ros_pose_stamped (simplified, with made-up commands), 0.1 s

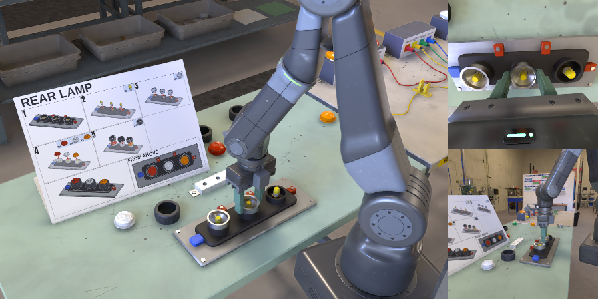R 326 168 914, 0 0 -100, 29 -96 0, 50. Base. Camera -429 561 1700, 74 -32 -60, -38 -92 2
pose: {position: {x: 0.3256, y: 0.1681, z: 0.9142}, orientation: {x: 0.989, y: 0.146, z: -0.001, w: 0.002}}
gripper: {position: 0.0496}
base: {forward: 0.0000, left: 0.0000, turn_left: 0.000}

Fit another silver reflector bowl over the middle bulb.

pose: {position: {x: 0.3257, y: 0.1683, z: 0.9129}, orientation: {x: 0.989, y: 0.146, z: -0.001, w: 0.001}}
gripper: {position: 0.0635}
